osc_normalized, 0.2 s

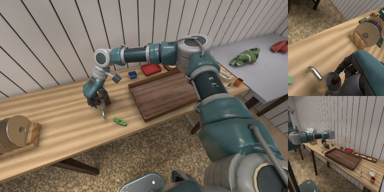R 513 55 106, 2 -2 -100, -33 95 -2, 22, tips 16 22 124, 15 73 125, 6 45 62, -10 43 56, -22 42 51. Base. Head -21 52. Camera 125 -31 581, 57 -22 -79, -36 -93 0

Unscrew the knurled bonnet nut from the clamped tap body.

[-0.002, -0.001, 0.001, -0.001, 0.013, 0.651, 0.85, 0.000, 0.000, 0.000, 0.000, 0.000, 0.000, 0.000, 0.000, 0.000, 0.000, 0.000, 0.000, 0.000, 0.000, 0.000, 0.000, 0.000, 0.000, 0.000, 0.000]
